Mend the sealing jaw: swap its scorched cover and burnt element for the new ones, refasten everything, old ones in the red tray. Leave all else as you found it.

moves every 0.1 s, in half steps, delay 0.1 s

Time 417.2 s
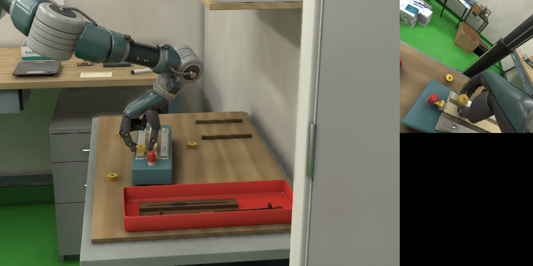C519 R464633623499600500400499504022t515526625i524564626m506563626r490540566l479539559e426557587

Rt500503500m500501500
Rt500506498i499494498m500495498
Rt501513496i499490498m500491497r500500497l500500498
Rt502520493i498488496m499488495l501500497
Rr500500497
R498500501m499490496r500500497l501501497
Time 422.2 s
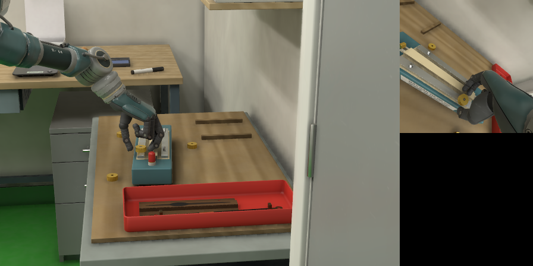C519 R464633624499600499599501514035t514522625i523573625m506571625r490540566l479539559e390553563

R497502502503432501500
R497502502500440500500
R498502501500446500500i500499500e514480500
R498502501501448502500t501501500i500497500
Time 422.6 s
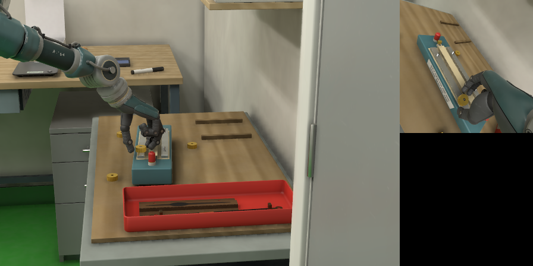C519 R464633624499600499581501558034t514522625i524571626m506571625r490540566l479539559e390546562

R498500501500448500500t501506500i500493500m500496501
R498500504500446500500
R495500503500444500500t500506500i500498500m501496501
R493502504499432503500t500505500i500498499m501495500
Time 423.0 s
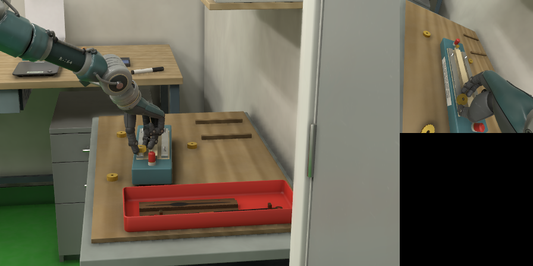C519 R465633623500600499554500584026t515527625i523569627m506567625r490540566l479539559e393545562

R489502505499414503500t500505500m500495500
R486500507502416503500t499502500m500495500
R484500508502450503500t499499500m500495500
Ri503497499m500495500
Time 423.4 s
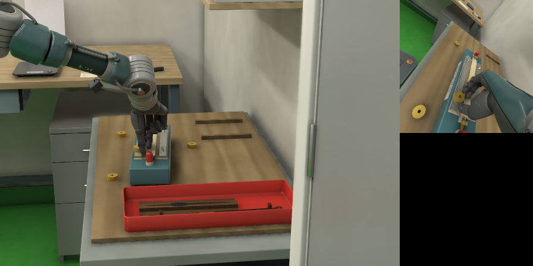C519 R466633624501600500505500600019t515531625i521570626m506561625r490540566l479539559e400551566

Rm500495500
R486500500m500495500
Ri502499500m500495500
Rt498503499m500499499
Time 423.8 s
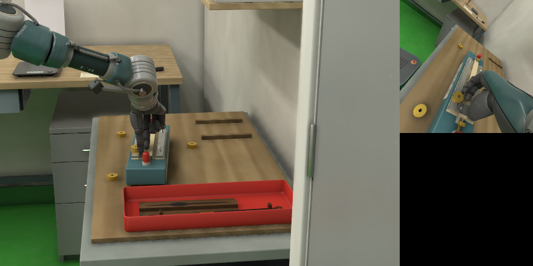C519 R465633624501600501503499600017t517530625i522569626m506554625r490540566l479539559e400552567

Rt499514496i501493498m499495497r500500498l500500499
Rt500523492i501488497m499492495r500500497l500500497
Rt502525490i500485496m499490495l501500497
Rt503517493i499492498m500494497r500500498
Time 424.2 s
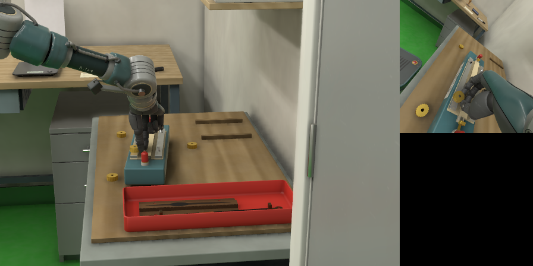C519 R464633623500600501502499600001t513540622i523564624m506548622r491540564l479539558e400552567

R495498503498498501500t502504499i499497499m500498499r499500500l500500501
R494494502t501495501i500502500m500501500r500500502
Rt501495501i500503500m500502500
Rt501495501i500504500m500503500l500500501
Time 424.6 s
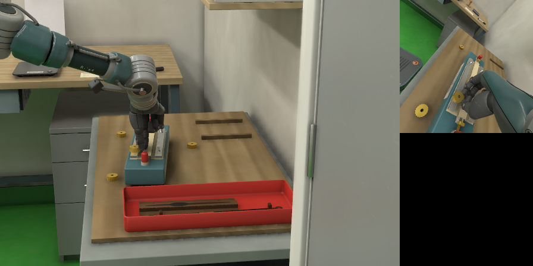C519 R464632624500600500501500600003t513539622i522564624m506549623r490540564l479539558e401552567

R491498501t501495500i500504500m500503500
R488498500t501493501i500505501m500506501
R484500501t502486501i501510501m500517502l500500501
R485498503t503485501i501508500m500518502r500500501
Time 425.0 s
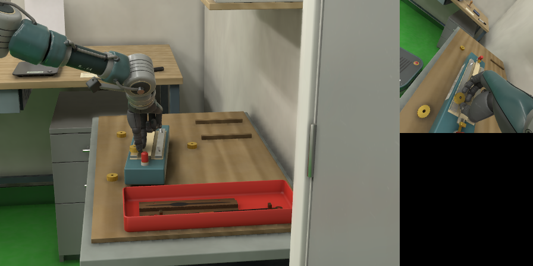C519 R463632623499600500501500600016t513532623i523570625m506555623r491540565l479539558e400551566

R488500503t502490501i501504500
R492504503t501497501i500499500m500506501
Ri500497501
Rt500502500i500497500
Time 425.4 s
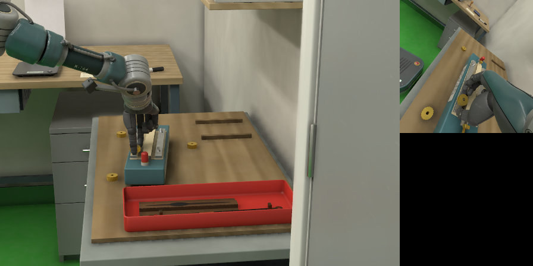C519 R461633624499600500501500600039t515520624i523575625m506571625r491540566l478539559e399551566

Rt500503500i500499500m501499500
Rt500505500i500495500m501495500
Rm500495500
Rt500505500i500495500m500495500
Rt499505500i500495500m500495500
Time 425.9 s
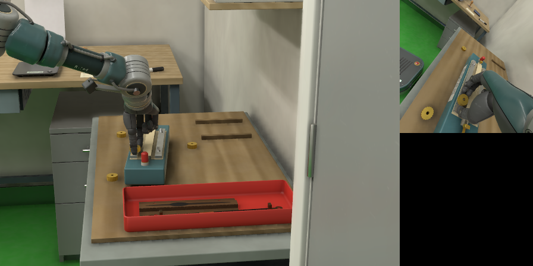C519 R461633624499600500501500600030t516524624i523570626m507568625r491540566l478539559e399551566

Ri500495500m500495500
Rt500505500i500495500m500495500
R497500502t500500499i500494500m500499500
Ri500494500
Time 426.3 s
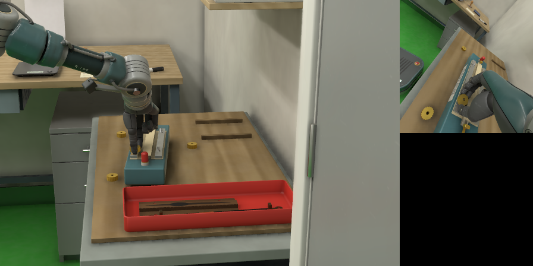C519 R461633624499600500501500600021t515528625i523564626m507563626r491540566l478539559e399551566

Rt501510498i500496499m500495498
R497500499t502521494i499493497m499490496r499500497l501500498
Rt503530490i498489495m499487494
Rt502522493i498491497m499489496r500500497l501501497
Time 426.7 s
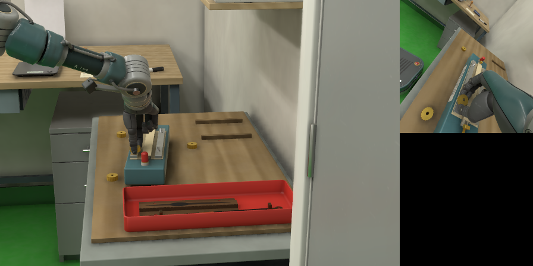C519 R461633624499600500501500600018t515529624i524562626m506562625r490540565l479539559e399551566

Rt501518494i498492497m500490496r500500497
Rl501500498
Rr500500497l500500498
hold
R498498501500502500500r500501497l500500498
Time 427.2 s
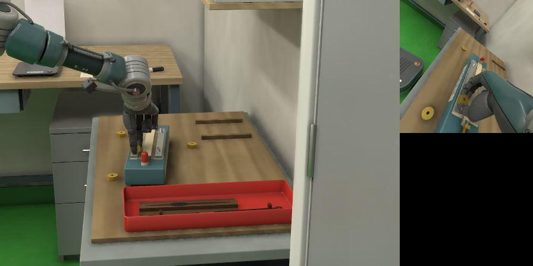C519 R461633624499600500501500600018t515530624i523562625m507562625r490540560l479540555e399551566

R497500502500532500500
R497500502500570500500r500501498l500501498
R496498501500580500500t501520493i499491497r500501498l500501498
R496498501500572500500t502523493i499490497m499488495
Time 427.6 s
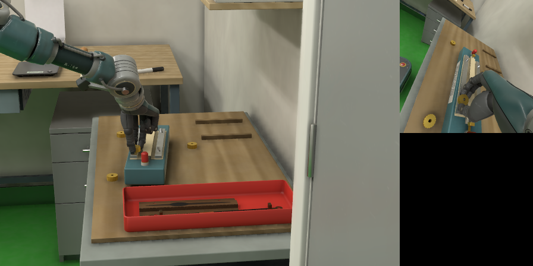C519 R461633624499600500532500595018t515530624i523562625m507563625r490541558l479540552e395548564

R497500502499562498500t503525491i498488496m499486494r499501499l500501499
R497500502499556498500t504526491m499485493r499501499
R497500502500552500500
R497500502500550500500
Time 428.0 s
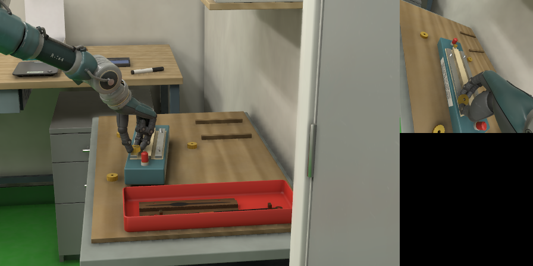C519 R461633624499600500569500572017t514531624i524562625m506563625r490542556l478542551e390544561

R497500502500548500500
R497500502500548500500
R497500502500552500500
R498500504498560501500
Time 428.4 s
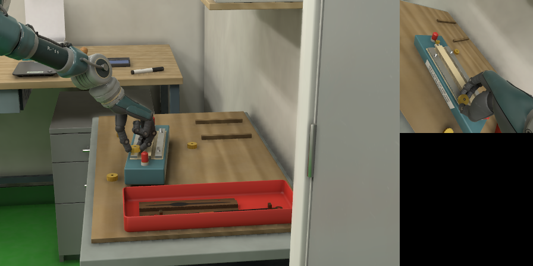C519 R460633624499600500590501544017t514531624i524562625m506563625r490542556l478542551e388544561

R498498504498570501500
R498498504500582500500
R497498502500588500500
R497498502499562498500
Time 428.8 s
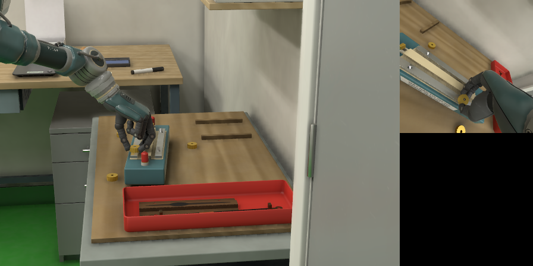C519 R461633624499600501600501492017t514531624i524562625m506563625r490542556l478542551e390551563

hold
hold
hold
R499498503501528502500
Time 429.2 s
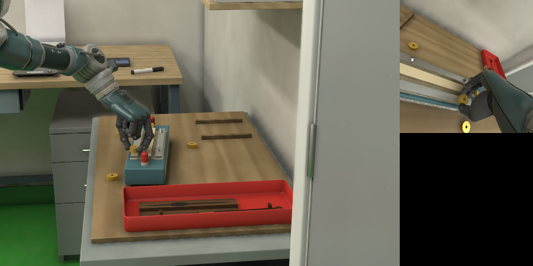C519 R461633624500600500596500474017t514531624i524562625m506563625r490542556l478542551e392557565

R499498503500552500500
R498498504498540501500
Rt505525490r500501500
R497498502500502500500
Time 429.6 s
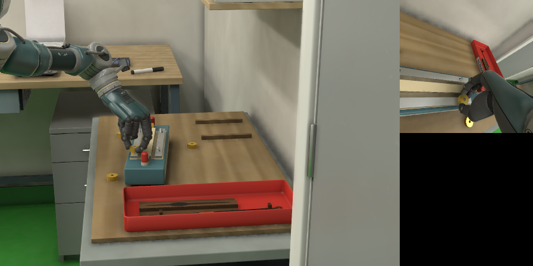C519 R461633624499600500587501451017t514531624i523562625m506563625r490543556l478542551e395563568

hold
hold
R498498504500528500500
R498498504500550500500
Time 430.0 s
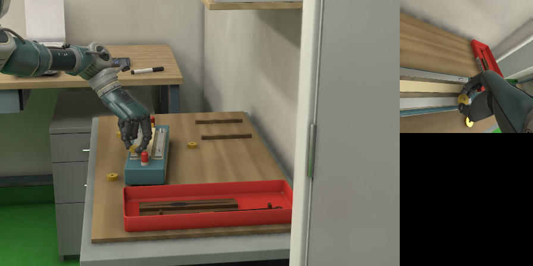C519 R461633624499600500586501449017t515531624i524562625m506562625r490543556l478542551e395563569

R498498504500540500500
hold
hold
hold
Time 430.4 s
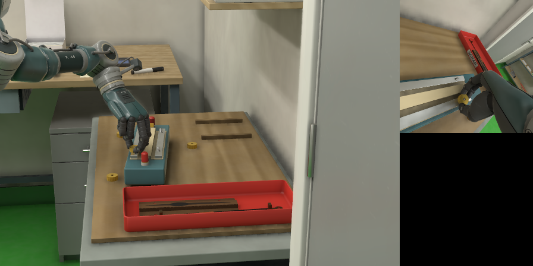C519 R461633624499600500572501431017t515531624i524562625m506563625r490543556l478542551e397569573

R499498503498528501500
R499498503498550501500
R499498503500538500500
R497498502500516500500
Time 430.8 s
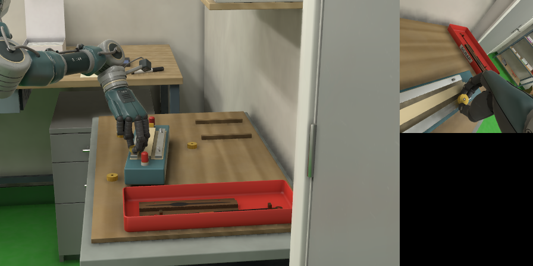C519 R461633624499600500556501417017t515531624i524562625m506563625r490543556l478542551e400574577

R497498502e504494499
R499498503500500500500t504524491i498487495
R499498503
R499498503500504500500
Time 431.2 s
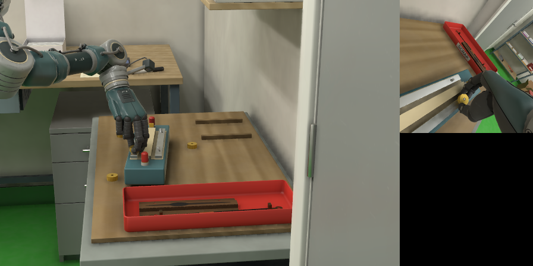C519 R461633624499600500553501415017t515531624i524562625m506563625r490543556l478542551e401574578

R498498501500526500500
R497498502500548500500
R497498502500538500500
hold
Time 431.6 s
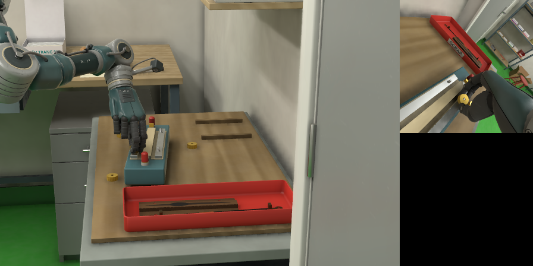C519 R461633624499600500534501406017t515531624i524562625m506563625r490543556l478542551e402578581

hold
hold
hold
R498498504500522500500e512506511
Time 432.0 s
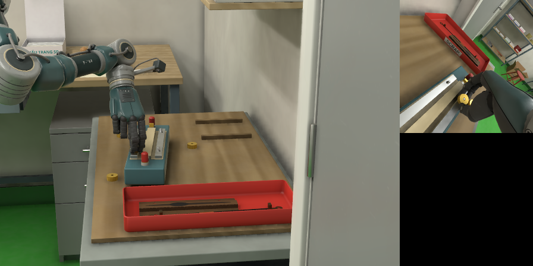C519 R461633624499600501532501405017t515531624i524562625m506562625r490543556l478542551e403579582

R498500504500544500500e545480511
R499498503500542500500e553460504
R498498501498522501500
hold
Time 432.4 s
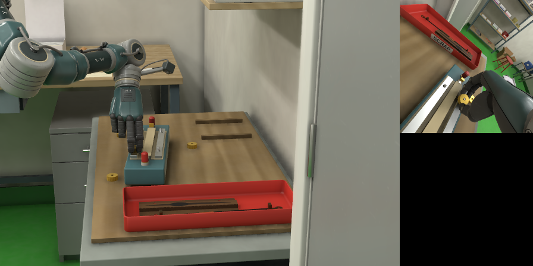C519 R461633624499600500509500400016t514531624i524562625m506562625r490543556l478542551e410575584

hold
hold
Rt505518494i498490497m500489495
Rt501506498i499496499m500496498
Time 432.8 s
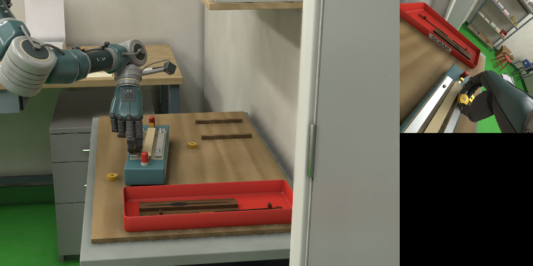C519 R461633624499600500508500400016t514531624i524562625m506562625r490543556l478542551e411575584

Rt500499500i500501500m500501500
Ri500501500m500501500
Rt500499500i500502500m500502500
Rt500498500i500502500m500502500
Rt500495500i500506500m500506500r500499501l500499501
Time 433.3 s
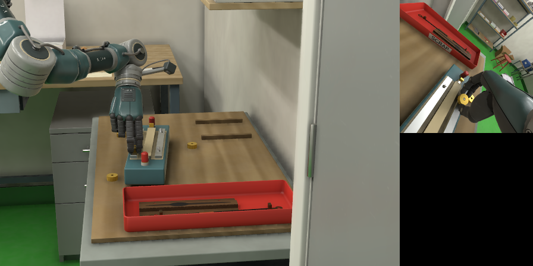C519 R461633624499600500508500400022t514529624i525565625m506565626r490543556l478542551e411575584

Rt501495500i499507500r500500503l500500503
Ri499504500r500499504l500499503
Rr500499503l501497504
R497498502500492500500r500497504l501498505
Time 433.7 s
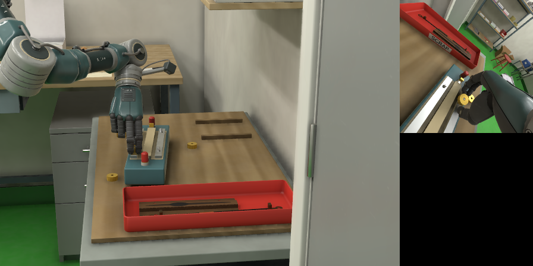C519 R461633624499600500508500400032t515524624i524571625m506571626r490542559l478541554e411575584

R498498501501456497500r500498504
R498496501501414497500r500498503e473446444
R497494499500392500500r500500502l501500502
R498494501500388500500r500500502
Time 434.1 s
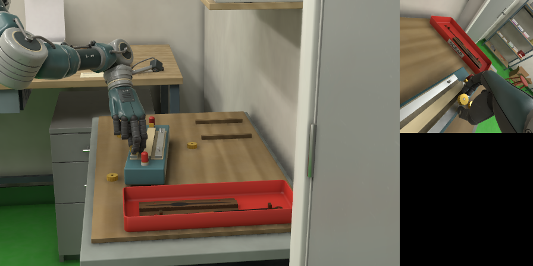C519 R461632624499600500547500412032t515523624i524570625m506571626r490539564l478539558e408570579

R498498501500388500500l500500501
R497500502502396499500t500502500i500498500m500497499
R497500502502434499500t500504500i500496500m500495499
R498502501i500496500m500495500
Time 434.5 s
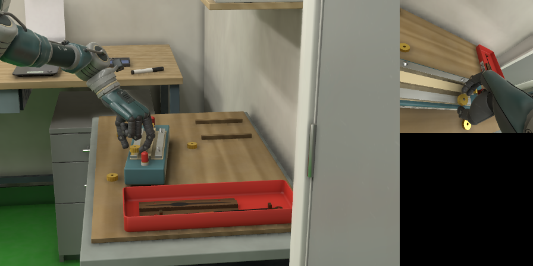C519 R460632624499600500595501469030t515524624i524569625m506569625r490540565l478539560e397555566

R501502504502496499500t500503500i500496500m500496500
Rt500503500i500496500m500496500
Rt500503500i500496500m500495500
R497500499t500500501i500496500m500501500
R497500499500506500500t500503499i500498499m500498499
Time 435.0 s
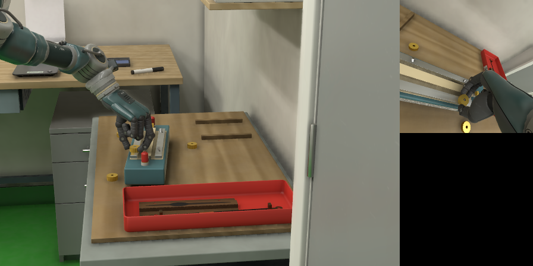C519 R461633624499600500596501473021t515528624i524564625m506564625r490540565l478539560e395553565

R497500502500528500500t501514496i499494498m500494497r500501498l501501498
R497500502500546500500t502523492i498490497m500489496r500500497e525528520
R499500503500536500500t502518495i498491498m500491497r500500497l501500497
R498498501498516501500t504517494i498491497m499490496r500500497l501500497
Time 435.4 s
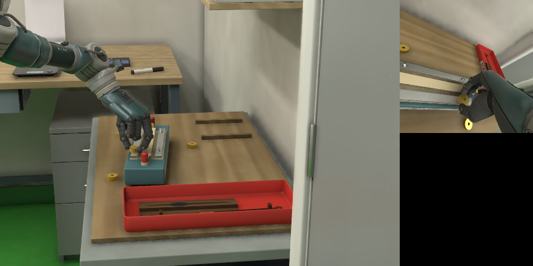C519 R460633624500600501590501457018t513530624i524563625m506564625r490540564l479540558e398556567

Rt506520493m499489495r500500497
Rt506523492i498490496m499488495r500500497l500500498
R497498499500502500500t506525491i498489496m499487494r500501497l500500498
R498498501500520500500t506526490i498488496m499486494l500500498
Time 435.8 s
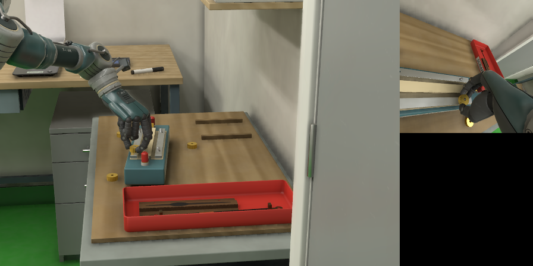C519 R461633624499600500587501451017t513531624i524562625m506563625r490540560l479540555e399558568

R498498501500534500500r500501498l500501498
R498498501500526500500t506526490r500501498l500501498
hold
hold
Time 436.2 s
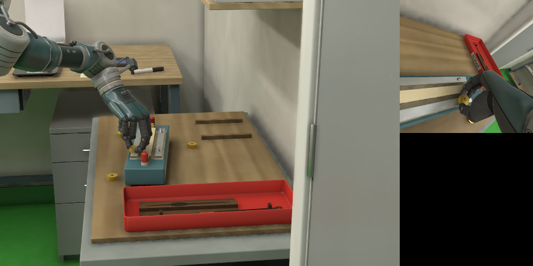C519 R461633624499600501578501437017t514531624i524561625m505563625r490541557l478540553e401561570

R497500499498528501500r499501499l500501499
R497500499498552501500
R497498502498540501500
R496498501500516500500
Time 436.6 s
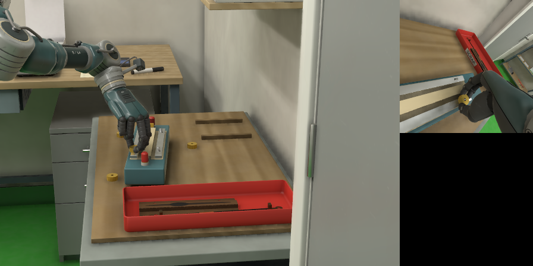C519 R461633624499600501565501424016t515531624i524561625m505563625r490542556l478541551e404565573

hold
hold
R496500501498520501500
R496500501498536501500t504526489i497488495m500485493r500501500e518516520
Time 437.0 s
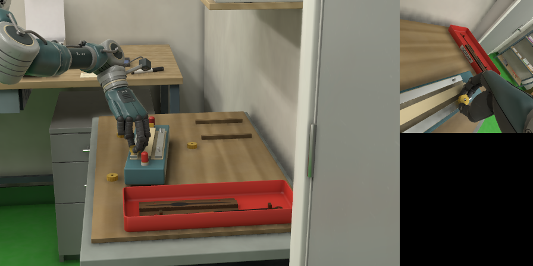C519 R461633624499600501560501420016t515531624i524561625m505563625r490542556l478542551e405566574

R496500501500528500500
hold
hold
R494498502498518501500
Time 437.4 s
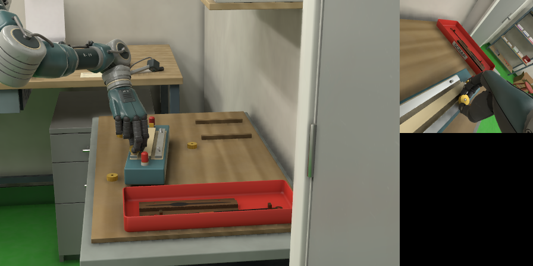C519 R461633624500600501545501411016t515531623i523561624m505563625r490543556l478542551e407568577

R494498502498534501500
R496500501501526502500
R493498500501510502500
R493498500
